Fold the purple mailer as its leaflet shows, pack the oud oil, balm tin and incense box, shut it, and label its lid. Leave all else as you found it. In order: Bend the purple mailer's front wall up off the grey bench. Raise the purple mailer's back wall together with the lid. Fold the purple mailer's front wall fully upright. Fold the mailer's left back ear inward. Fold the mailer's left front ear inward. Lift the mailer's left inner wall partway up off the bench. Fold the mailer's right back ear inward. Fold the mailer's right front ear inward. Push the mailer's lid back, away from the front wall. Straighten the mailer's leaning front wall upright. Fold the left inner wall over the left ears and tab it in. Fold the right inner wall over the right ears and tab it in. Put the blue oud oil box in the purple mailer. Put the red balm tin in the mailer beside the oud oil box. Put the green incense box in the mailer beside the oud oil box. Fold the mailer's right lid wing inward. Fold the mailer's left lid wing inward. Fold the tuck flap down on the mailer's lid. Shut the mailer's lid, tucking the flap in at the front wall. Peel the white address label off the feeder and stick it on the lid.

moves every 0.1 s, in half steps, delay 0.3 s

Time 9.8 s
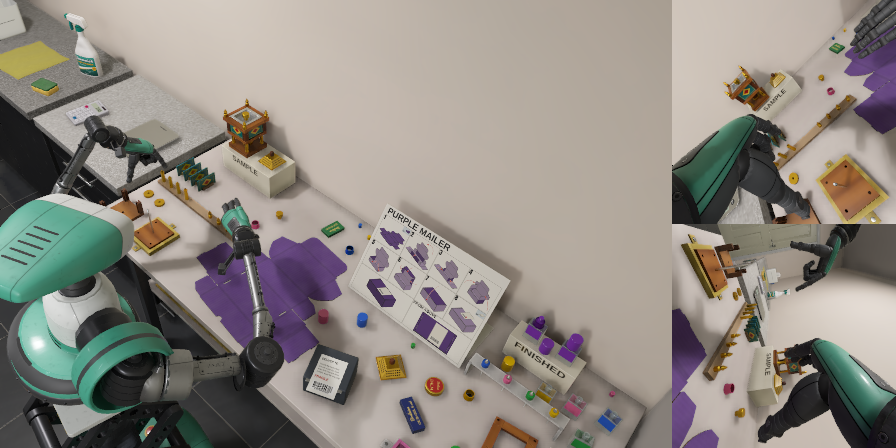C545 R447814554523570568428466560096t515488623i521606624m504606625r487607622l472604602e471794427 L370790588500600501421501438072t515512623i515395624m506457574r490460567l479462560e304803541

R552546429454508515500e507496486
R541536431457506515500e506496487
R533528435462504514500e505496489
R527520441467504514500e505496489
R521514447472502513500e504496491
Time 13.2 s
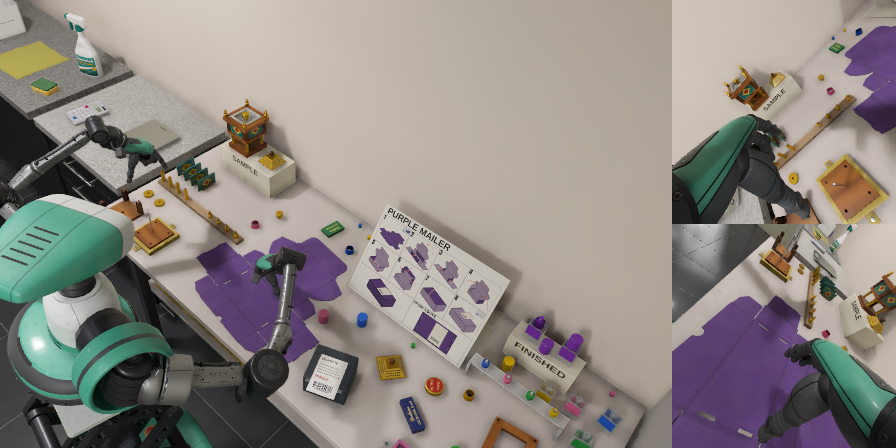C545 R468836516502600497438504578096t515488623i521606624m504606625r487607622l472604602e474793418 L370790589500600501421501438072t515512623i515395624m506457574r490460567l479462560e284777535

hold
hold
hold
hold
hold
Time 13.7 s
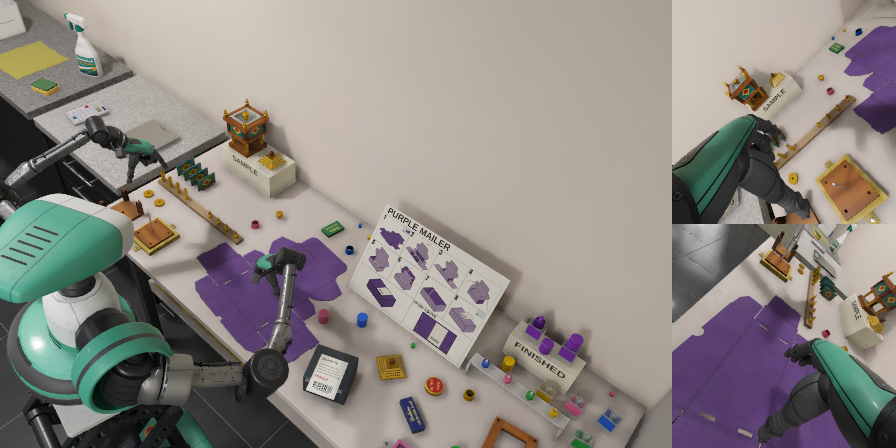C545 R468835516502600497438504578096t515488623i521606624m504606625r487607622l472604602e474793418 L370790589500600501421501438072t515512623i515395624m506457574r490460567l479462560e283773534

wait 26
L498500499498500499500
L498504499497498501500
L498508499497496501500
L499514497496496499500
L499518497494494498500e499512497
L498522496493492500500e501518498
L499526494493492500500e503518499
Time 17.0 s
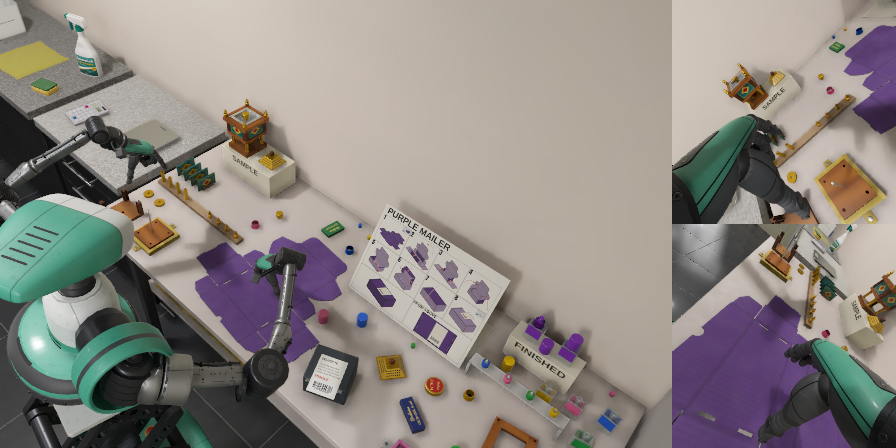C545 R468835516502600497438504578096t515488623i521606624m504606625r487607622l472604602e474793418 L370791588500600500422500437072t515512623i515395624m506457574r490460567l479462560e283773534

L502530494491492499500e503518499
L504536491489490498500e502524497
L505538489489488498500e505530496
L507540486487488498500e507530497
L512546482487488498500e507530500
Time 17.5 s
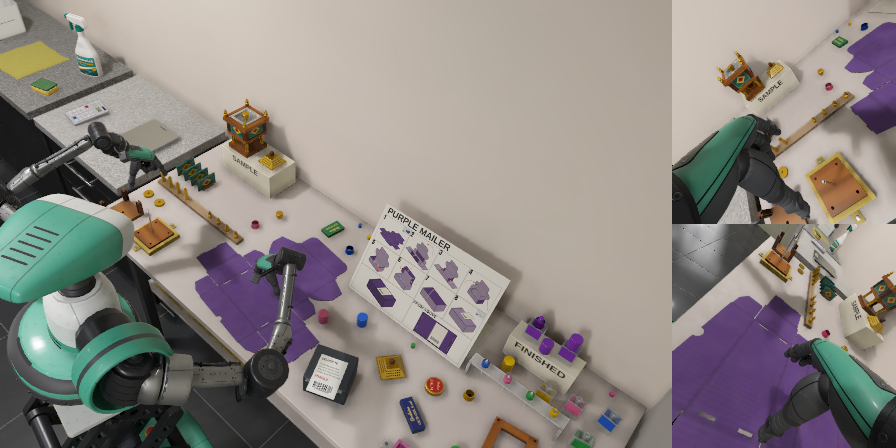C545 R468836516502600497438504578096t515488623i521606624m504606625r487607622l472604602e474793418 L370797587501600493426496433072t515512623i515395624m506457574r490460567l479462560e283777534

L519548479485488497500e512536500
L525550476485490497500e513538502
L533546472485490497500e519540503
L536550464484490499500e521542504
L544546459483492496500e526542505
